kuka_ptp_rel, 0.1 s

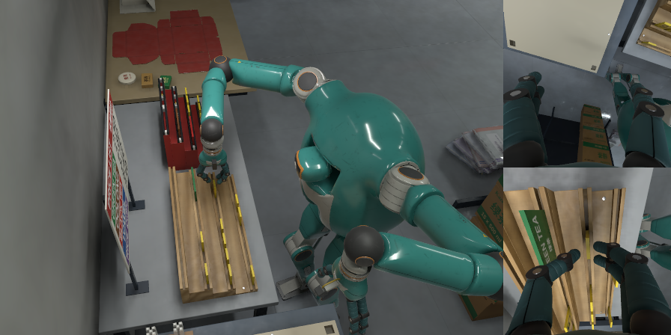R joints 65 67 -57 121 -99 91 81, 383 -224 899, 0 -1 -100, -97 25 0, 19, tips 0 -19 146, 12 17 147, -12 17 147. L joints 116 107 -82 113 -64 104 -58, 332 407 1155, 0 0 -100, 0 -100 0, 126, tips 0 75 145, 12 -74 147, -12 -74 147. Torso joints 476. Base. Camera 717 689 2083, -30 -58 -76, -90 42 4

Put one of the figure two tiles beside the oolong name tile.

R: PTP_REL {A1 -0.65, A2 -0.39, A3 -0.47, A4 -0.11, A5 -0.98, A6 -0.53, A7 0.08}
R: GRIP(18.8)
